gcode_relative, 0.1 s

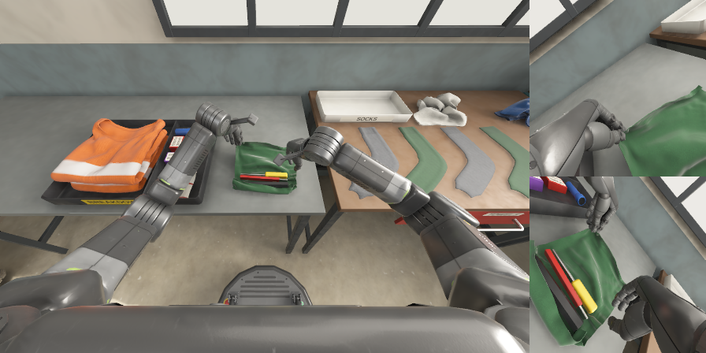R 486 -104 75, 4 -8 -100, 95 31 1, 17, tips 15 31 124, 21 63 125, 4 63 125, -13 63 122, -27 66 109. L 600 102 74, 3 -11 -99, -100 0 -3, 0, tips 17 -46 125, 22 -55 127, 4 -44 124, -13 -47 121, -28 -49 109. Base. Head 0 52. Camera 91 0 562, 58 0 -82, 0 -100 0

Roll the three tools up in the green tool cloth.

T1 G91 G1 X-11.4 Y0.2 Z-3.2 A-0.6 B-0.1 C1.4 S17.0
T2 G91 G1 X0.0 Y0.0 Z0.0 A0.0 B0.0 C0.0 S0.1
